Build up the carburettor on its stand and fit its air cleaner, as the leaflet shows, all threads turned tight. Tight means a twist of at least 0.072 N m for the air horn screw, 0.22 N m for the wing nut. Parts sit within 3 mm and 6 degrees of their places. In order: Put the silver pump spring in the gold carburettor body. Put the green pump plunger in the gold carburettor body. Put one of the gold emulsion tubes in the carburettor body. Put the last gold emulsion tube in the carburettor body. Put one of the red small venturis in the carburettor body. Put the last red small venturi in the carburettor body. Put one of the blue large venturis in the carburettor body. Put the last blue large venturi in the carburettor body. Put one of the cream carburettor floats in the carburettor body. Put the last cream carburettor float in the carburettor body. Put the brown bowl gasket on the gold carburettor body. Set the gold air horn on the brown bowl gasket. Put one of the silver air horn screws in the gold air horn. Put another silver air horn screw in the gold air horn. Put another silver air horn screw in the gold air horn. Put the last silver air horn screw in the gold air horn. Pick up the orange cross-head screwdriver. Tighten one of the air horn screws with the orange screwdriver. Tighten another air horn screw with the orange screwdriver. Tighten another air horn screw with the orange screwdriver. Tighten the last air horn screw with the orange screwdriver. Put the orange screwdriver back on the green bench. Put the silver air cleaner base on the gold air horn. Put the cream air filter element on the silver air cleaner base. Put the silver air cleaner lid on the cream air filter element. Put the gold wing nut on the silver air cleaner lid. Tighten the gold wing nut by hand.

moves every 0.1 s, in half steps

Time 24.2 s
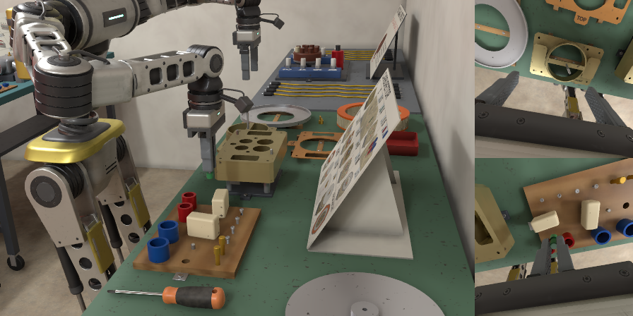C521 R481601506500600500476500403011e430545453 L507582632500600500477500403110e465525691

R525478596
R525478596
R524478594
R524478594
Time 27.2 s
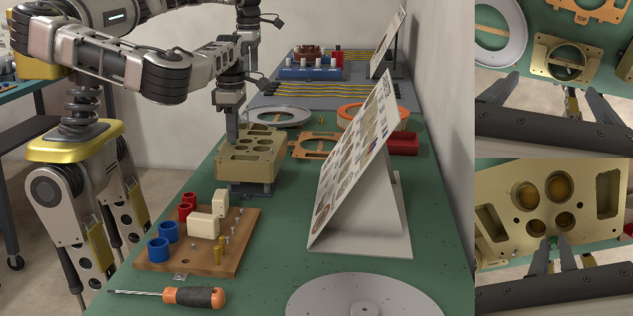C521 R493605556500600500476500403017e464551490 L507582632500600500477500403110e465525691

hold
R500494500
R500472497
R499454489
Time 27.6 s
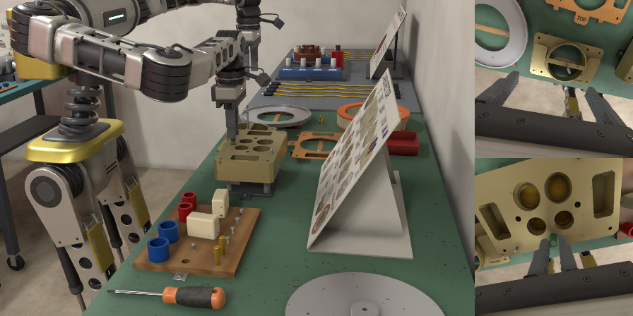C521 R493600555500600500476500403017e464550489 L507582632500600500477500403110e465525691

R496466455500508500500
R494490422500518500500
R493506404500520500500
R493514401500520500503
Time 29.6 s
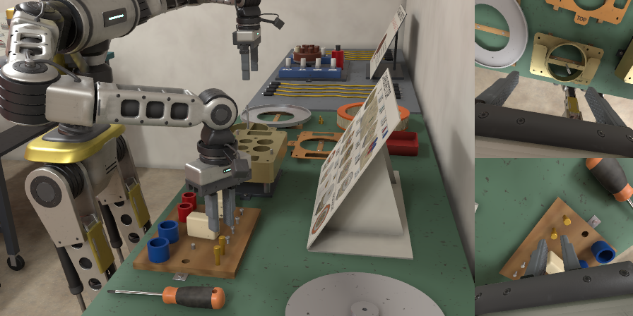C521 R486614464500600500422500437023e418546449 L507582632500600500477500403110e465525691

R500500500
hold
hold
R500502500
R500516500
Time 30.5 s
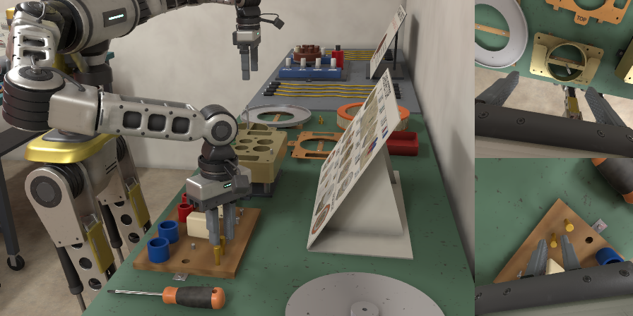C521 R486622464500600500422500437023e418548450 L507582632500600500477500403110e465525691

R500506500
hold
R500500500500500500495
hold
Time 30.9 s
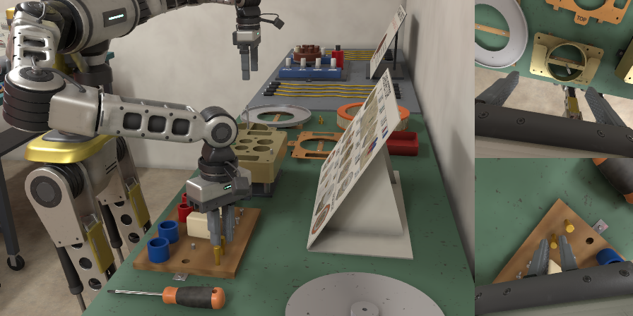C521 R486622464500600500422500437018e418548450 L507582632500600500477500403110e465525691

R500500500500500500495
hold
R500500500500500500496
hold
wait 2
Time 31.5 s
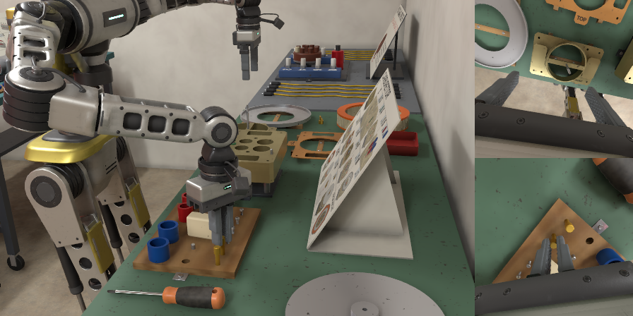C521 R486622465500600500422500437011e418548450 L507582632500600500477500403110e465525691

R500486500500500500497
R500470503
R502460510
R505456525
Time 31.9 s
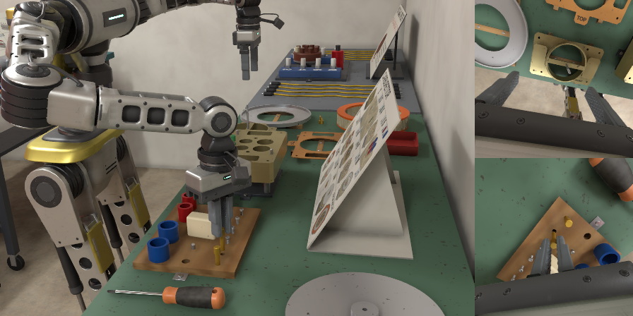C521 R487617466500600500422500437011e418547449 L507582632500600500477500403110e465525691

R512460554e519488502
R518466582e536492509
R520468592500500500500
R519468593
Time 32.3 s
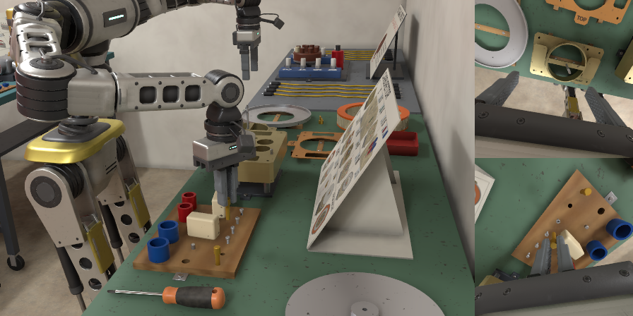C521 R490608481500600500422500437011e425545451 L507582632500600500477500403110e465525691

R519470593
R522470593
R522468593
R519468593
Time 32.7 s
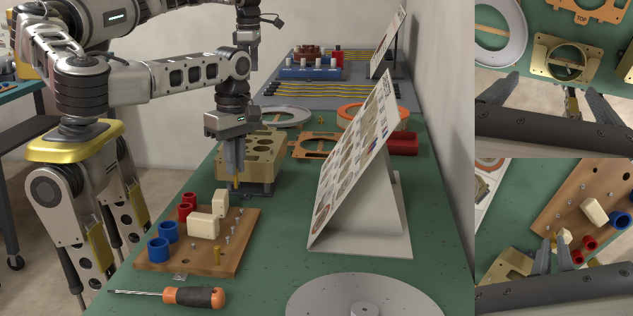C521 R494601502500600500422500437011e437546457 L507582632500600500477500403110e465525691

R519468593
R520468592
R520468592
R519470593
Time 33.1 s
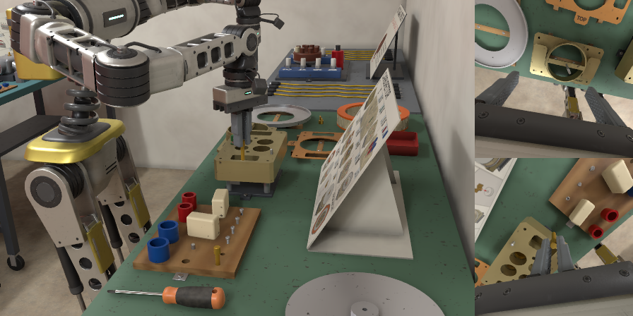C521 R498594523500600500422500437011e451545468 L507582632500600500477500403110e465525691

R520468592
R520468592
R520468592
R519470593
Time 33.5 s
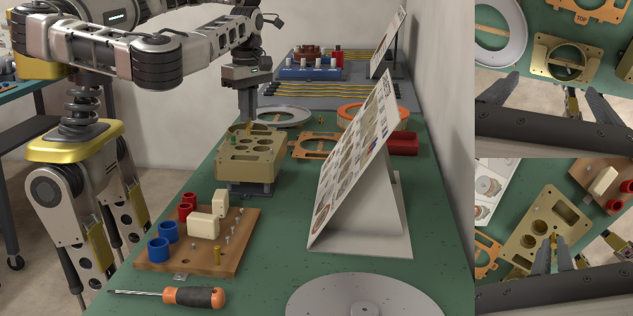C521 R502587544500600500422500437011e463542484 L507582632500600500477500403110e465525691

R519470591
R517476586
R515498570
R510524547
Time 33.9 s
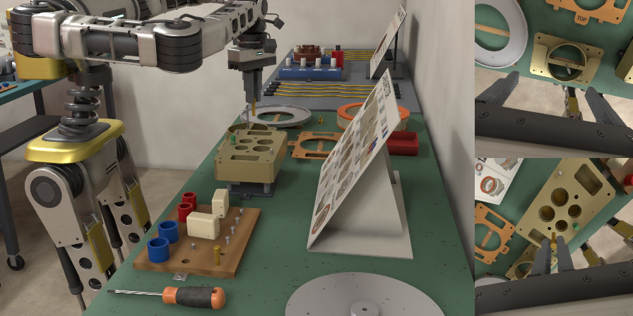C521 R506583562500600500422500437011e470539500 L507582632500600500477500403110e465525691

R505542522
R503550505
R500550500
R500542500
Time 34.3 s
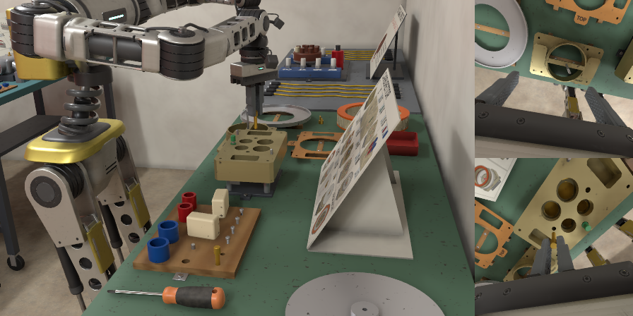C521 R507593565500600500422500437011e470544503 L507582632500600500477500403110e465525691

R500524500
hold
hold
hold
R501502498
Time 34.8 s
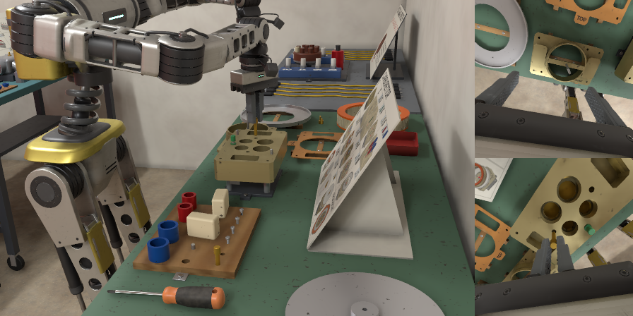C521 R507596565500600500422500437011e470545503 L507582632500600500477500403110e465525691

R500506497
R500508497
R500506500
R500506500
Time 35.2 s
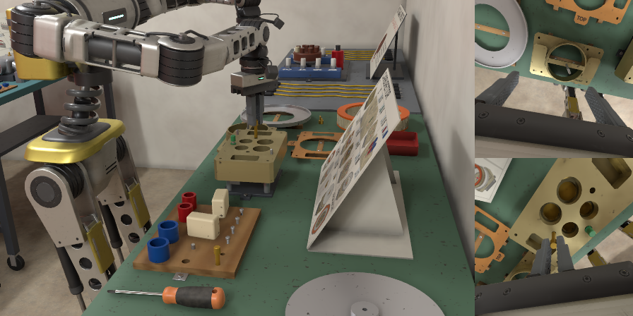C521 R507598565500600500422500437011e470546503 L507582632500600500477500403110e465525691

R500506500
hold
R500504500
R500508500
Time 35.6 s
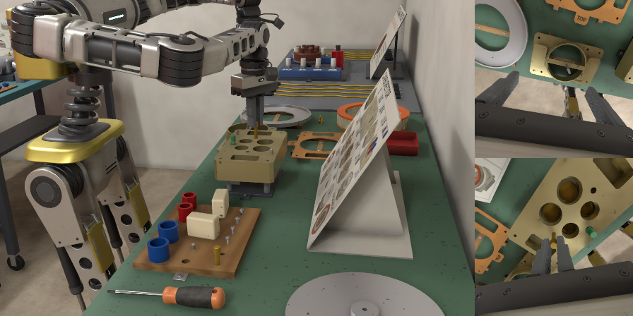C521 R507599565500600500422500437011e470546503 L507582632500600500477500403110e465525691

R500510500
R500510500
R500512500
R500512500
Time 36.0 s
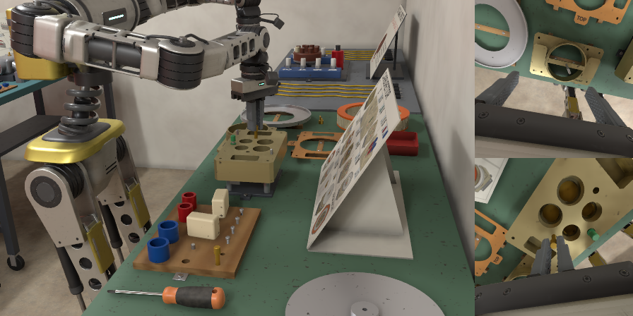C521 R507602565500600500422500437011e469547503 L507582632500600500477500403110e465525691

R500510500
R500510500
R500510500
R500510500
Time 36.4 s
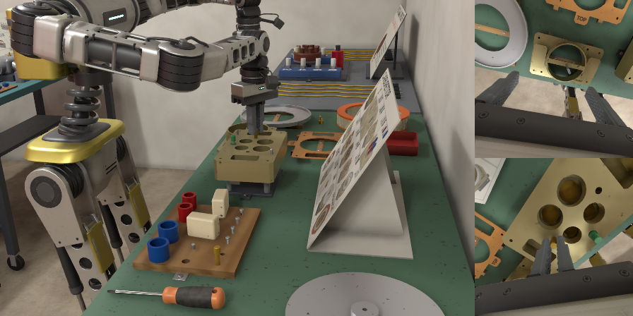C521 R507604565500600500422500437011e469548503 L507582632500600500477500403110e465525691

R500512500
R500512500
hold
hold
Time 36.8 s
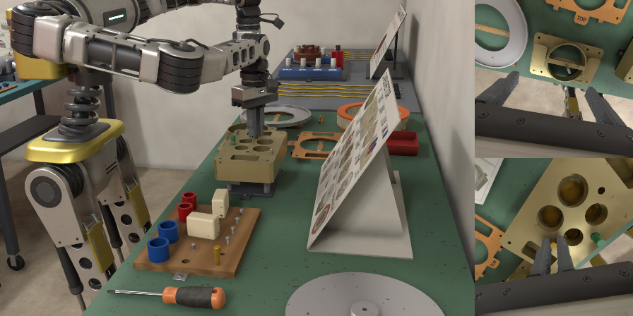C521 R507606565500600500422500437011e469549503 L507582632500600500477500403110e465525691

R499500502500500500506
hold
hold
R500482497
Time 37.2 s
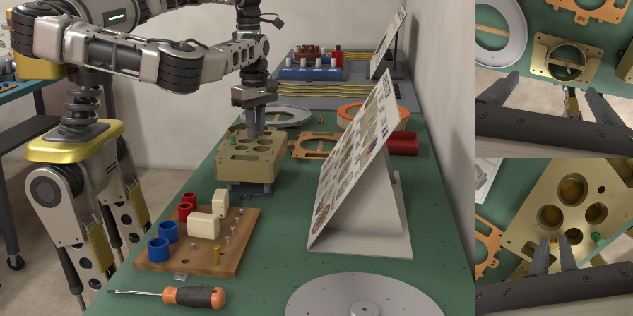C521 R507605565500600500422500437017e469549503 L507582632500600500477500403110e465525691

R499456494
R494456469
R486478429
R479500403
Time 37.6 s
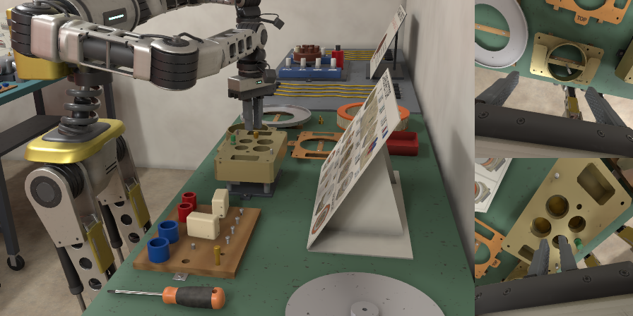C521 R505598554500600500422500437017e468546495 L507582632500600500477500403110e465525691

R477510396500500500503
R477514396
R477516396
R477516396
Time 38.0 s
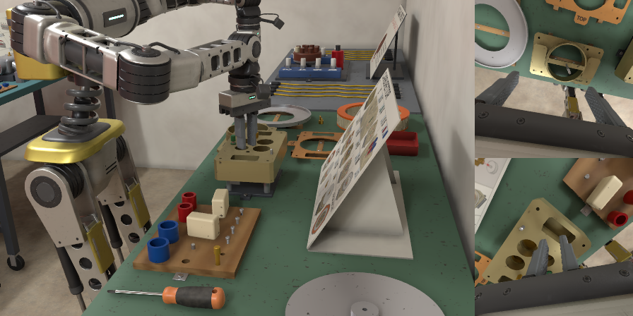C521 R500601531500600500422501437020e457547476 L507582632500600500477500403110e465525691

R478514397
R478514397
R476514397
R477514396
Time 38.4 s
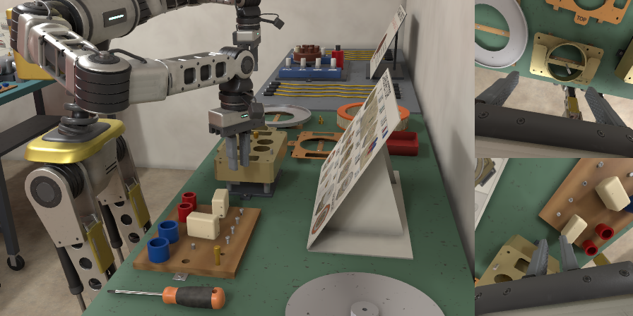C521 R495605508500600500422501437020e443546461 L507582632500600500477500403110e465525691

R478514397500500500503
R478516397
R478516397
R478514397
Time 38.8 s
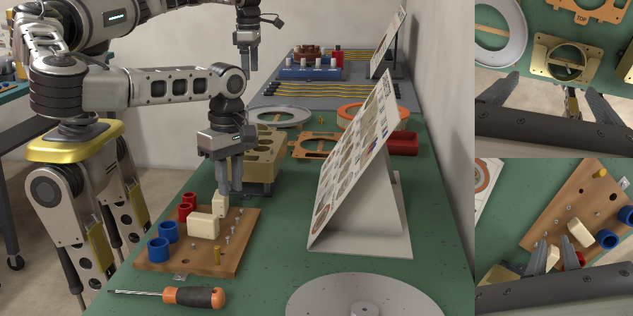C521 R490608484500600501422501437023e428545452 L507582632500600500477500403110e465525691

R477514396
R476514397
R477514399
R482518415
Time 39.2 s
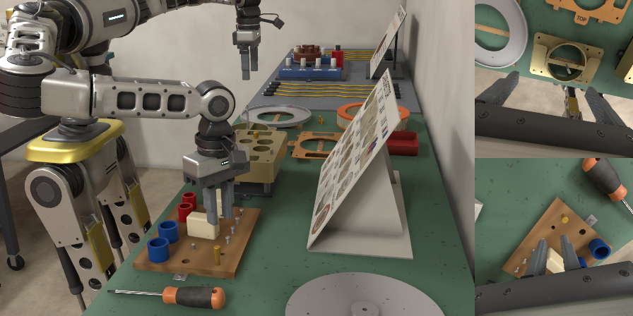C521 R486611462500600501422501437023e417543448 L507582632500600500477500403110e465525691

R489524441
R494518469
R496508489
hold
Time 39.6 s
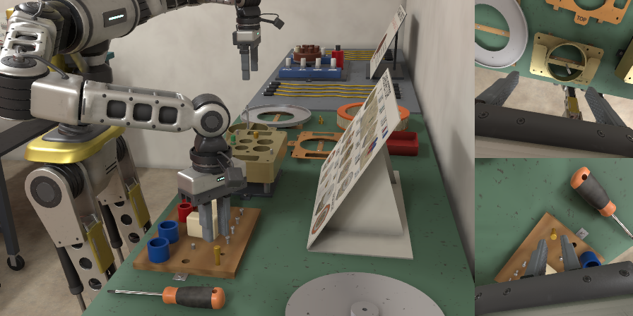C521 R484614456500600500422501437023e414543447 L507582632500600500477500403110e465525691

hold
R502500501
hold
hold
R502500501
hold
R502500501
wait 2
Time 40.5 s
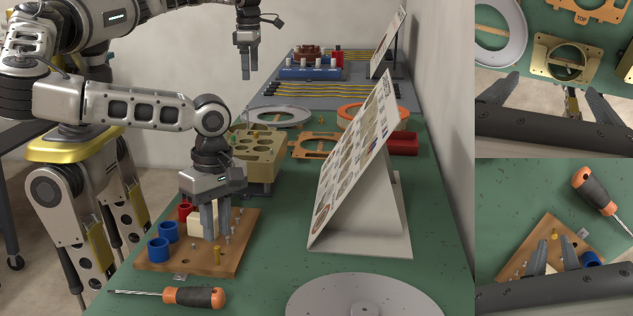C521 R485614456500600500422500437023e414544448 L507582632500600500477500403110e465525691

R500514500
R500530500
R498536499
R498532499
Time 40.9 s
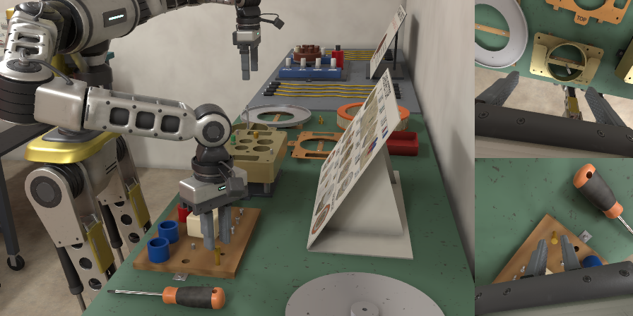C521 R485620456500600500422501437023e415545448 L507582632500600500477500403110e465525691

R498520499
R500506500
hold
hold
